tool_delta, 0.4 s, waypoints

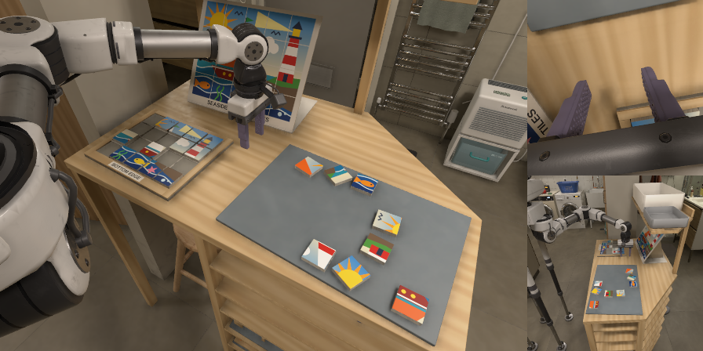R -30 478 634, 0 100 0, -53 0 -85, 54. Base. Camera 539, 0 69 72, 100 1 0

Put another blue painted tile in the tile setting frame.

R646481501500500499500
